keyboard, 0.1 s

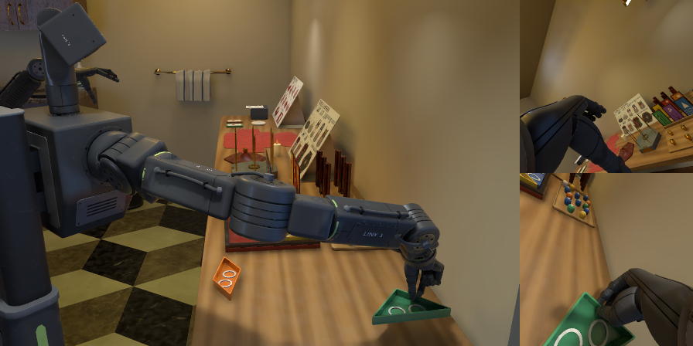R 316 534 835, -4 100 -6, 61 7 79, 0, tips 12 33 104, 20 43 105, 4 43 104, -8 34 53, -17 33 48. L -506 208 1529, 57 76 31, -67 64 -36, 81, tips 13 10 103, 18 -89 104, 3 -90 105, -11 -90 102, -24 -88 86. Base. Camera 606, 0 31 95, 100 0 0

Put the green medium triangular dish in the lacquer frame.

R> a11 r2 w11 q3 ring 0 0 -1
